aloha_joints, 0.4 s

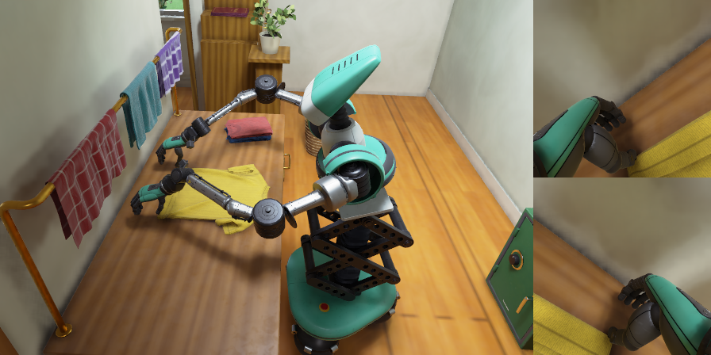R joints -61 147 64 78 57 -47 71, 748 -169 838, 21 -2 -98, 97 -8 22, 47, tips 15 16 124, 21 78 126, 4 78 125, -13 78 122, -27 80 109. L joints 90 27 -70 69 42 -56 40, 769 125 835, 21 -1 -98, -97 9 -21, 47, tips 15 -16 124, 21 -78 125, 4 -78 125, -13 -78 122, -27 -80 109. Torso joints 136. Base. Camera 403 1166 1737, -4 -81 -59, -100 3 2
[1.572, 0.476, -1.214, 1.201, 0.741, -0.986, 0.701, 0.49, 0.015, -0.016, 0.124, 0.021, -0.078, 0.125, 0.004, -0.078, 0.125, -0.013, -0.078, 0.122, -0.027, -0.080, 0.109, -1.065, 2.566, 1.123, 1.366, 0.990, -0.817, 1.236, 0.49, 0.015, 0.016, 0.124, 0.021, 0.078, 0.126, 0.004, 0.078, 0.125, -0.013, 0.078, 0.122, -0.027, 0.080, 0.109, 0.136, 0.000, 0.000, 0.000]

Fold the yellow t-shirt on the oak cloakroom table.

[1.577, 0.492, -1.208, 1.249, 0.754, -1.033, 0.711, 0.23, 0.015, -0.029, 0.124, 0.021, -0.065, 0.125, 0.004, -0.064, 0.125, -0.013, -0.063, 0.122, -0.027, -0.066, 0.109, -1.038, 2.545, 1.123, 1.425, 1.003, -0.853, 1.244, 0.22, 0.015, 0.030, 0.124, 0.021, 0.063, 0.126, 0.004, 0.064, 0.125, -0.013, 0.064, 0.122, -0.027, 0.065, 0.109, 0.136, 0.000, 0.000, 0.000]
